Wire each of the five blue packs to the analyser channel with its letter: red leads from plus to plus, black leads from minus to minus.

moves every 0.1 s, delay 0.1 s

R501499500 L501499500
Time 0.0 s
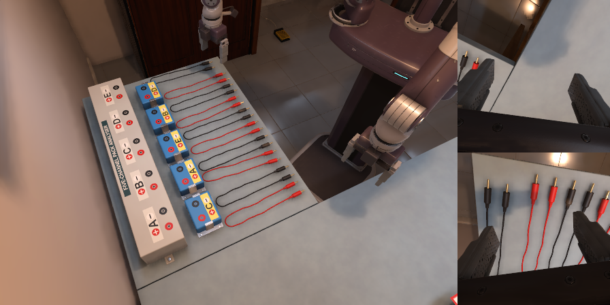C557 R491687480501600500571500430094e540579482 L594673350499600500571500429094e630565380

B502498498
B508492494
B515485488
B523477483
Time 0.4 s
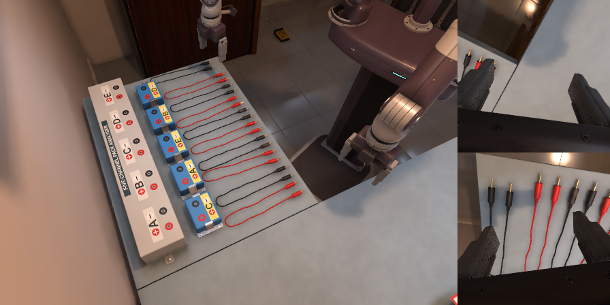C557 R489686481500600500570500429094e538579483 L591673350499600500570501429094e628565380

B530470478
L498500501 B535465473
B539460469
B543456466
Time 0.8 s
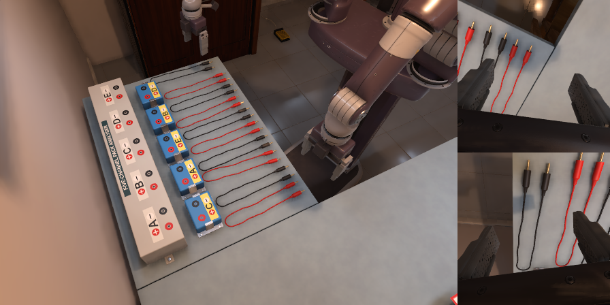C557 R471687493501600500565500424094e522579490 L562674355499600500565500424094e605565382

B545454465
R501499501 B545453464
B545453464
B544454465
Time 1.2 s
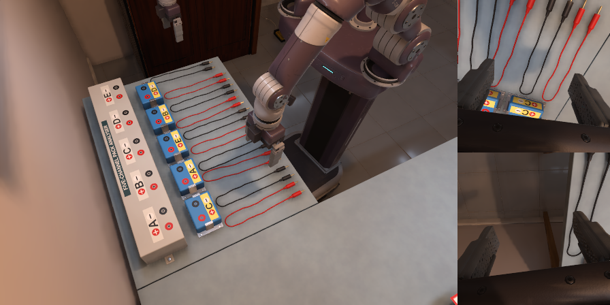C557 R446687514501600500556500417094e498579505 L522674366500600500556500417094e569565388

B541458468
B537462471
B531468475
B525474480
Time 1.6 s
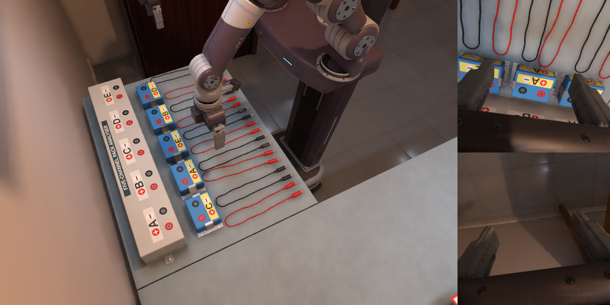C557 R427687534501600500548499412094e477579521 L488674380500600500548500412094e535564398

B519482486
B512489491
hold
hold
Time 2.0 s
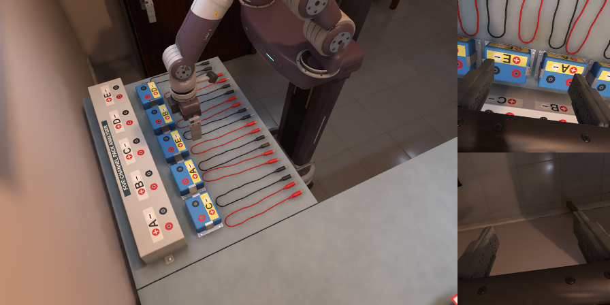C557 R420687543501600500544499410094e467579529 L475673387500600500544500410094e520564403

hold
hold
hold
hold
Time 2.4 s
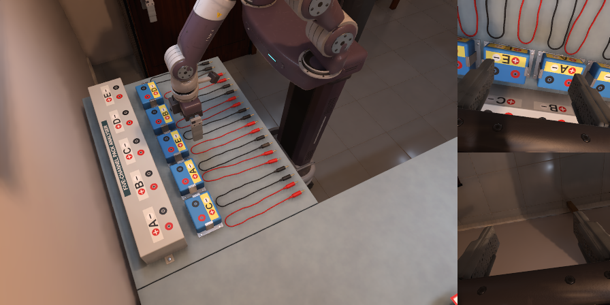C557 R421686543501600500544500410094e467579529 L476673386499600500544500410094e520565403

hold
hold
L502499499499501500460
L499499498496507501460
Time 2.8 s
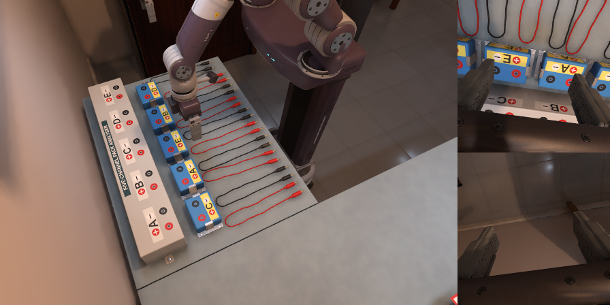C557 R421687543501600500544500410094e467579529 L476673386499600500544500410094e520565403

L496499496492513503460
L490499493489516504471
L483499490488519505500
L471501488488523506500
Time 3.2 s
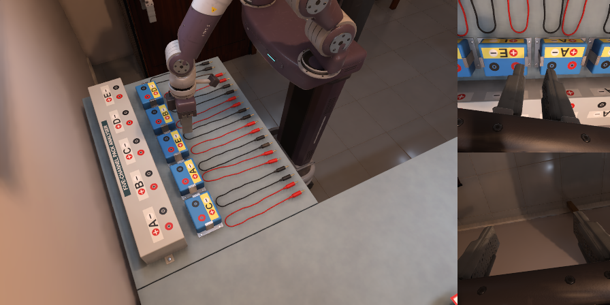C557 R420687543501600500544499410094e467579529 L472673384494599487525489404025e520564406

L460503491488527507500
L455505502488530508500
L455506516489532509500
L461507531492532509500
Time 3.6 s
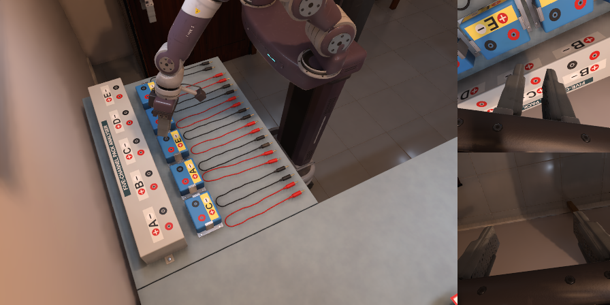C557 R420687543501600500544500410094e467579529 L454675383476594476486472405025e514569408

L469508542494531509500
L478509548496529507500
L484509552497528505500
L489510553498526505500
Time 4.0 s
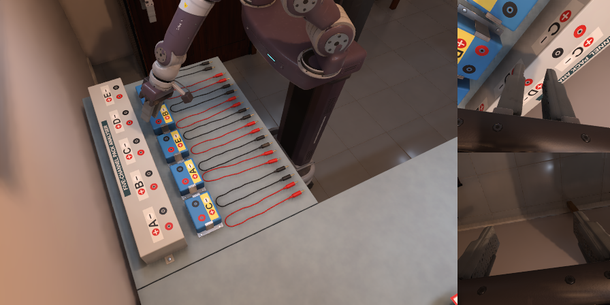C557 R421687543501600500544500410094e467579529 L441680402457589483449461423025e510574415

L494510553499525504500
L499509554500525502500
L503509554500524501500
L507510554501524500500
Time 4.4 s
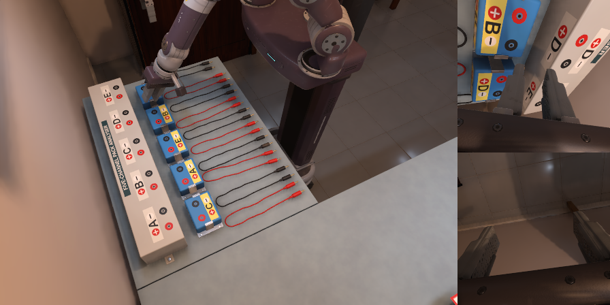C557 R421687543501600500544500410094e467579529 L438684425450586499426457448025e510579424

L511510554501524500500
L515511553500524499500
L519510552500524498500
L524510550501525497500
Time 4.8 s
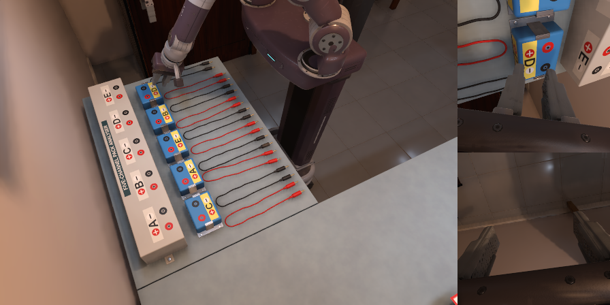C557 R421687543501600500544500410094e467579529 L443689449454587517412457478025e509582432

L528511548500525496500
L533512544499525495500
L537512541499527494500
L543511534499527493500
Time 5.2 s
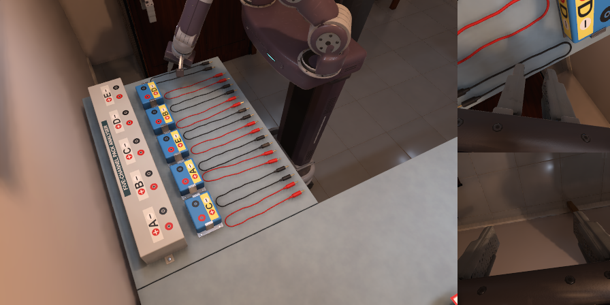C557 R420687543501600500544500410094e467579529 L455694470469590530408463514025e508582441

L549511526497527492500
L554511514496527492500
L556511503495526491500
L552509494495525491500
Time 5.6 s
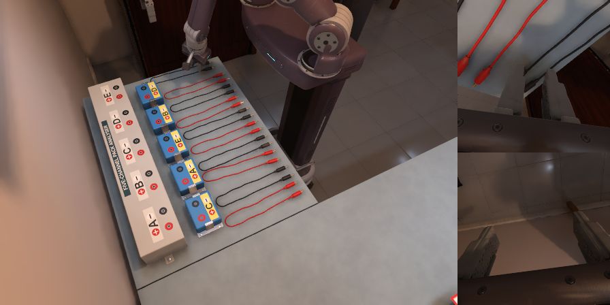C557 R421687543501600500544499410094e467579529 L476699480493594533418475552025e508583449

L545509488494523492500
L535508486493521492500
L525506488493519493500
L516505490493517494500
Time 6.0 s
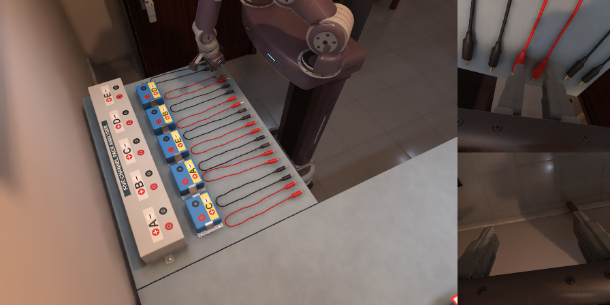C557 R421687543501600500544500410094e467579529 L493703475514596523439490578025e508583451

L510504493493515495500
L505502496496509497500
hold
hold
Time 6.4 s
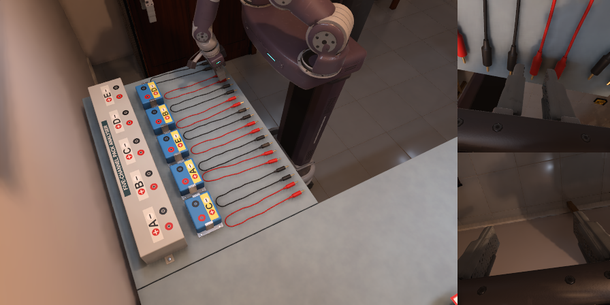C557 R420687543501600500544499410094e467579529 L496705473523597512453500588025e508585454

hold
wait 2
L503499500
hold
hold
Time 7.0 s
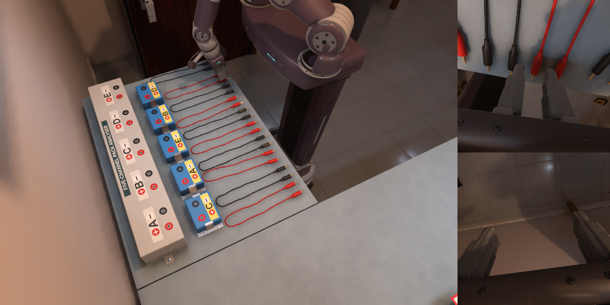C557 R420687543501600500544499410094e467579529 L497705473523596512453500588025e508585454

hold
L502502501502501494497
L503505503506501488500
L503507503507501487500
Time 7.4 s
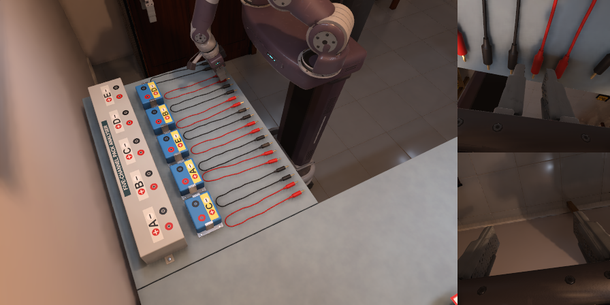C557 R421687543501600500544500410094e467579529 L497706474529595514454501589022e507587454

L502507502507501487500
L502507502507500487500
L502508501507500488500
L502508500504501492500
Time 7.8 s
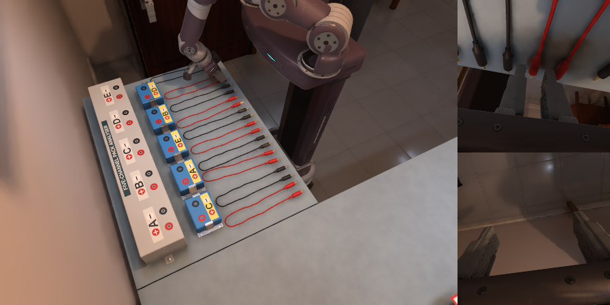C557 R420687543501600500544500410094e467579529 L498709475548585524455501589022e501597450

L501507499
L501505499
L501502500500499501478
hold
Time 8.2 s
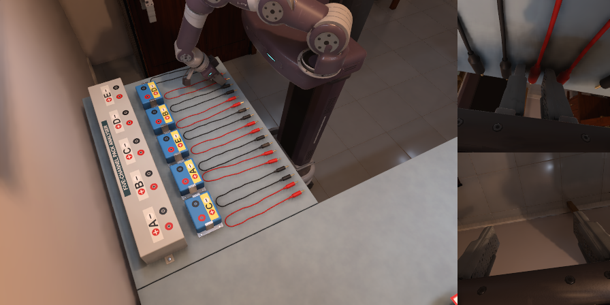C557 R421687543501600500544499410094e467579529 L498712475552582525456501590022e498604449

hold
hold
hold
L502494499
L502487499501500501500
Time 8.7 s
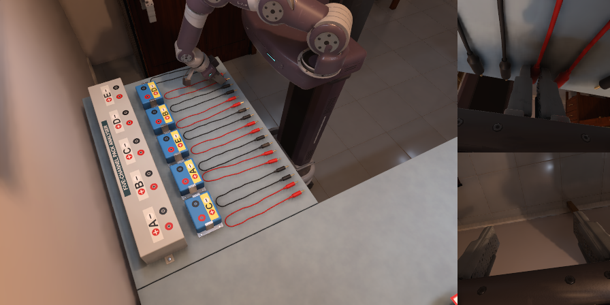C557 R420687543501600500544499410094e467579529 L498712475551582525455501589011e498604449

L501478500501501504500
L500471499502501509500
L498463497502501514500
L495456496502501517500
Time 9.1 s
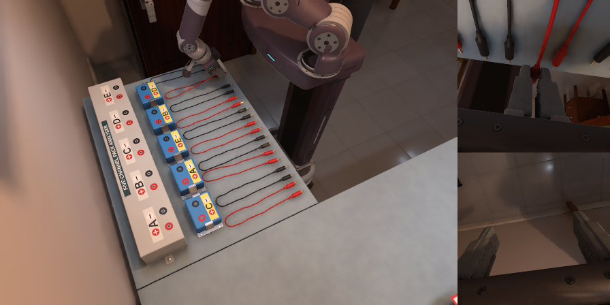C557 R420687543501600500544499410094e467579529 L497702475543586527456494590011e502593448

L490453494501501519500
L486454491501501522500
L479455487499502525500
L472458483497502527500
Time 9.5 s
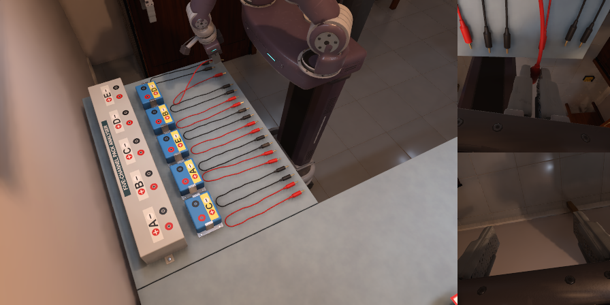C557 R421687543501600500544499410094e467579529 L492681471513595528461479590011e515569444

L465465480495502529500
L458473477493501531500
L454484476490500532500
L453494475487499531500
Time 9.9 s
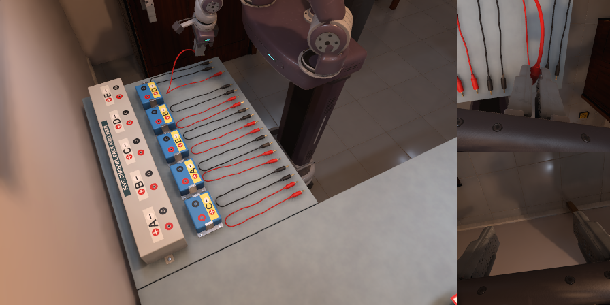C557 R421687543501600500544499410094e467579529 L475667462471594520475473593011e528556439

L458504476486498529500
L465512480486497526500
L472516485486497521500
L478519489487497517500
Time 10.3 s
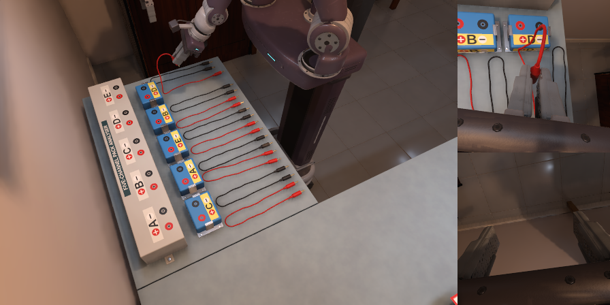C557 R421687543501600500544500410094e467579529 L458670452437577500480484597011e526563441

L484521492488496515500
L488521494489496513500
Re498501500 L493518496491497510500e494533512
L497514498494498507500
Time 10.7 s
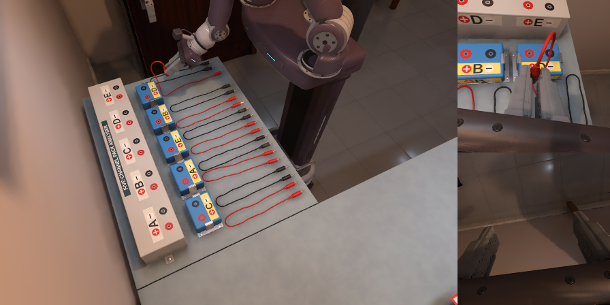C557 R420687543501600500544500410094e467579529 L450679449423562483477497597011e517576449

L500507499497499504500
hold
hold
hold
hold
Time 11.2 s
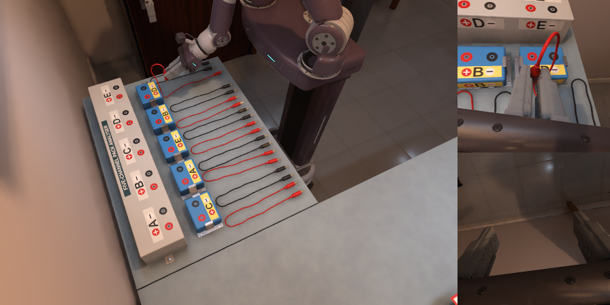C557 R421687543501600500544499410094e467579529 L450682449421557480476500597011e516584451

L483499495
L466499491
L460503489
L462509490
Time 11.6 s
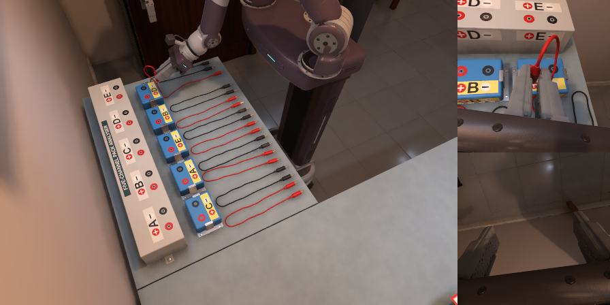C557 R421687543501600500544500410094e467579529 L440682446421558480475500597011e513585448

L475517493
L489522497
L497520499
L501516499
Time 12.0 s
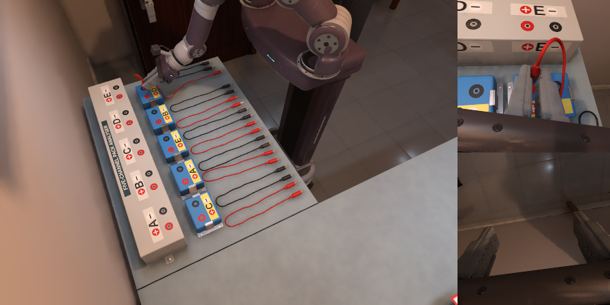C557 R420687543501600500544500410094e467579529 L430690444421558480475500597011e506594446

L502508499
hold
hold
L502504501
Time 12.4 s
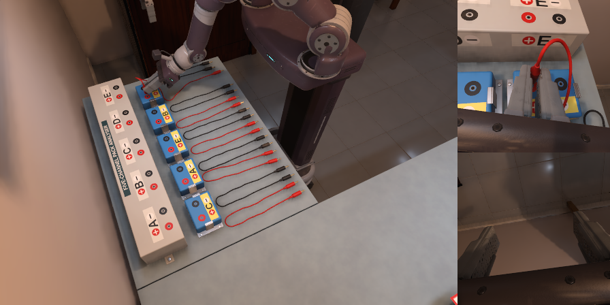C557 R420687543501600500544499410094e467579529 L430694443421557480476500597011e505599446

L501508501
L501509500
L502509500
L502511500
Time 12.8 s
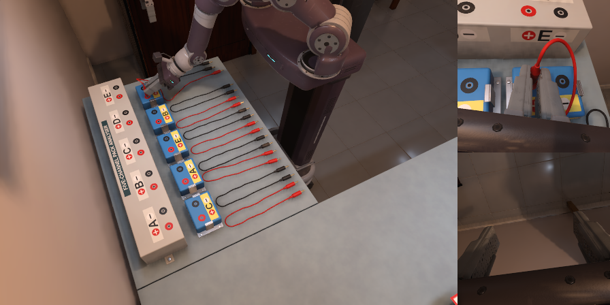C557 R421687543501600500544499410094e467579529 L430697444420557480475500597011e505601446

L502515500
L502516500
L502520500
L502517500
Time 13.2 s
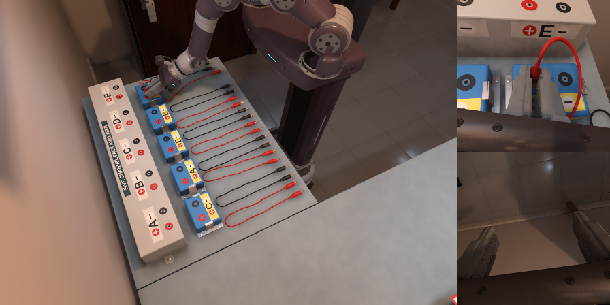C557 R421686543501600500544500410094e467579529 L429699444419554479475500597011e504605447

hold
hold
hold
L502519500
L502520500
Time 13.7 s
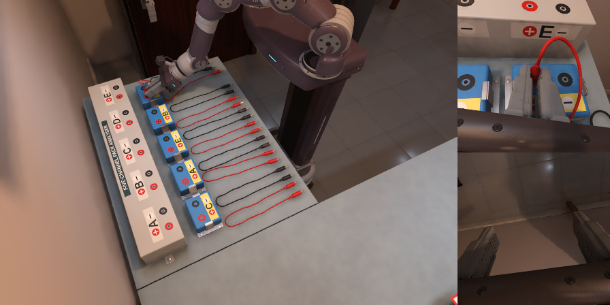C557 R421686543501600500544500410094e467579529 L429699444418553478475500597011e504606447

hold
hold
hold
L502510500
L502502500
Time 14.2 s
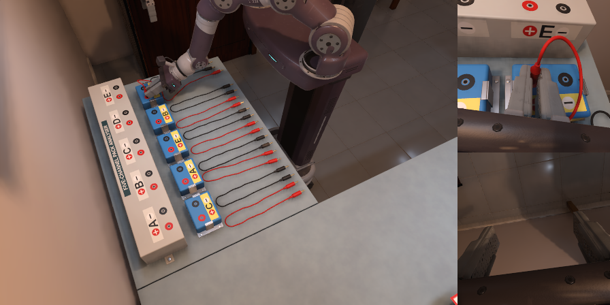C557 R421686543501600500544500410094e467579529 L429700444418553478475500597011e504607447

L502501500
L502500500501501497514
hold
hold
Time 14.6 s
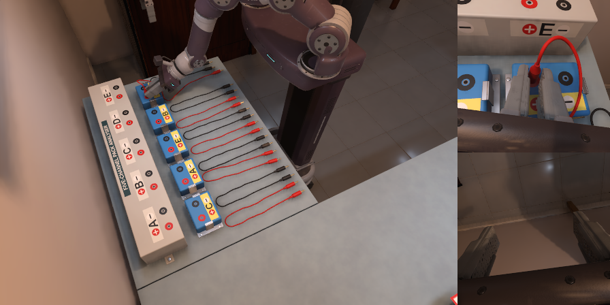C557 R420687543501600500544499410094e467579529 L429700444420557480476500597025e504604447

L501499500500500500500
L503498500
L510492501
L517485503
L522478505
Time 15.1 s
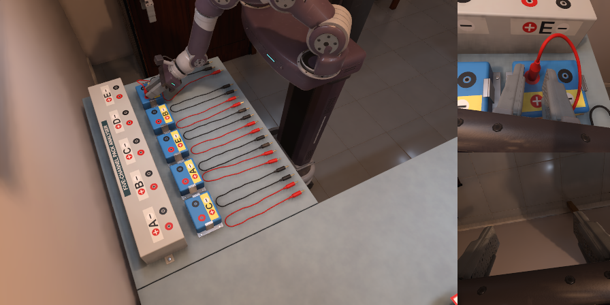C557 R420687543501600500544499410094e467579529 L431699444421558480476500597025e505602447

L525474506
L521474505
L516480503
L509488501
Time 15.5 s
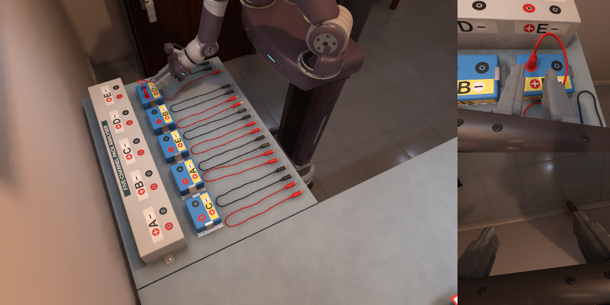C557 R421687543501600500544499410094e467579529 L441688447420557480476500597025e511591449

hold
hold
hold
L502499502506500496500
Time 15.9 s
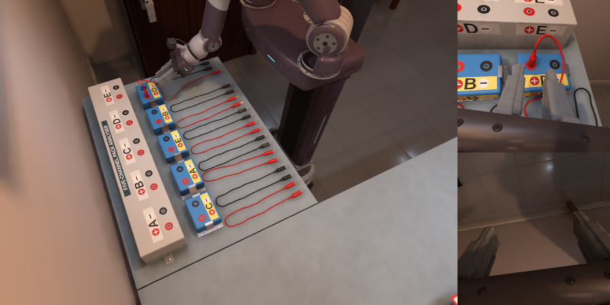C557 R420687543501600500544499410094e467579529 L442686447421558480476500597025e512588449

L504498504512501491500
L508498507515501488500
L511500512517501487500
L516502520519500483500
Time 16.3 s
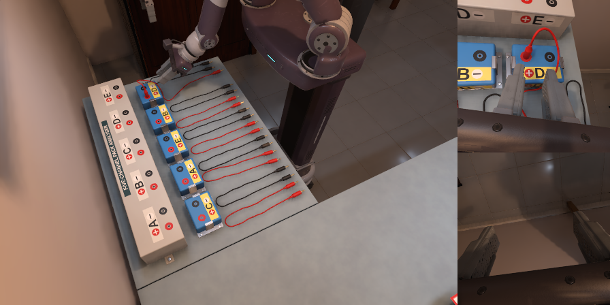C557 R420687543501600500544499410094e467579529 L444685449427568490476488596025e514583445

L521505528519500480500
L525507533517500479500
L528509534515500478500
L530510536513500477500
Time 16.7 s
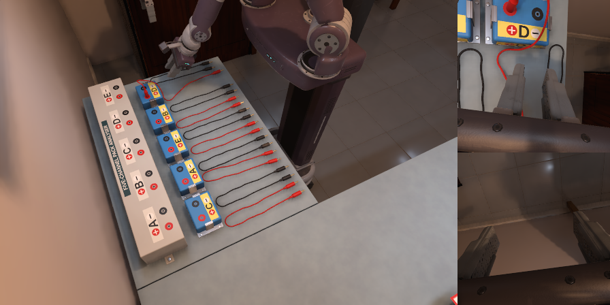C557 R420687543501600500544499410094e467579529 L452688461449585512470470590025e517580442

L532510542512501475500
L531513544510500474500
L530515543508500473500
L528515539505500474500
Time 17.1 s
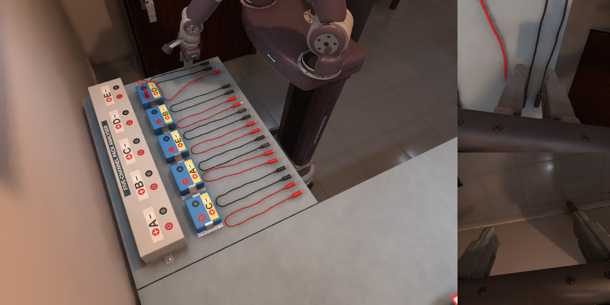C557 R421687543501600500544500410094e467579529 L465693478482595527458468585025e519588445

L524515532502500475500
L519514525500500478500
L514512518498500481500
L510510512497500482500
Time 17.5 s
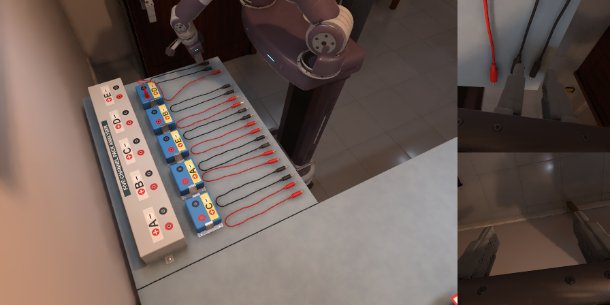C557 R420687543501600500544500410094e467579529 L474700493517594530448482584025e511599453

L506510508496500483500
L504507504497500488500
L503503501
hold
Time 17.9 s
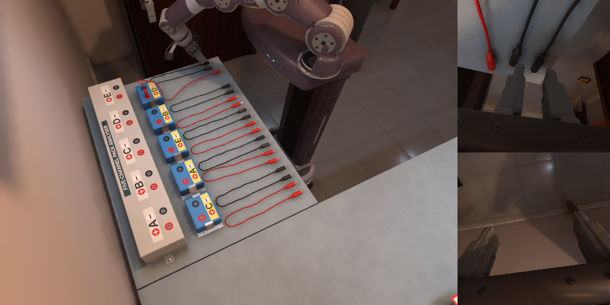C557 R420687543501600500544500410094e467579529 L477704497540588525446500584025e505613457

hold
L502500500500501500497
L505505506501505497500
L509510511503510494500
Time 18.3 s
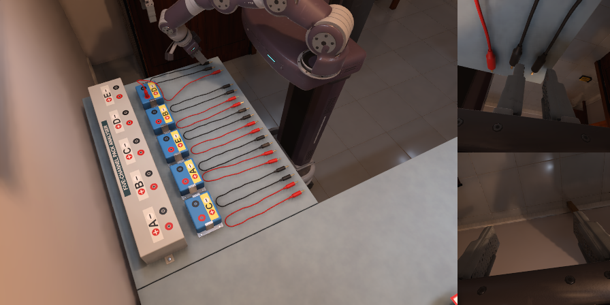C557 R421687543501600500544500410094e467579529 L477704497540588525447500585023e505614457

L508513509504512493500
L506514505504511494500
L504512501502507496500
L503508499501502499500
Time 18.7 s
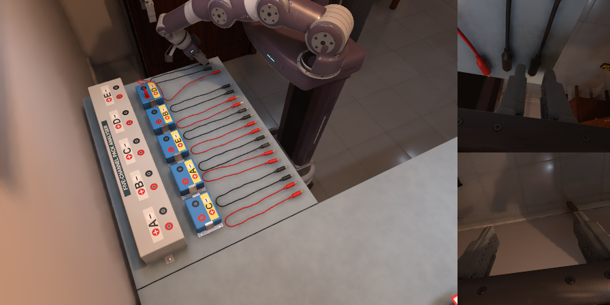C557 R420687543501600500544499410094e467579529 L480710501552583521461501592022e503629460

L502504499
L502502500500500500478
L502502500500500500500
hold
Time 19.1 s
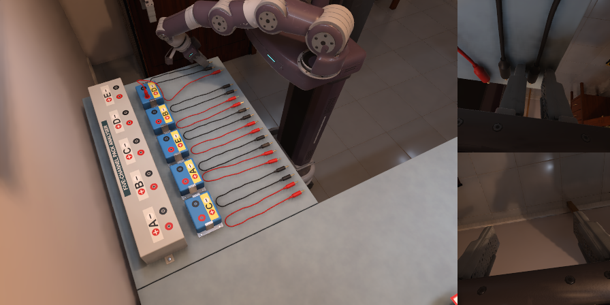C557 R421687543501600500544500410094e467579529 L480712501554582521464500593012e503634460

hold
L502501499
L502496499
L502489499500500501500
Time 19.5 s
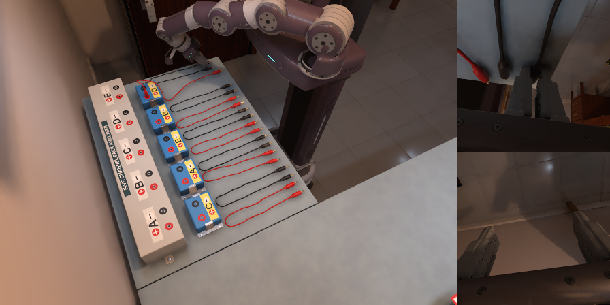C557 R421687543501600500544499410094e467579529 L480712501554582521464500593011e503634460

L501477499502500504500
L501468497505500508500
L500459494507500513500
L497453491508500517500
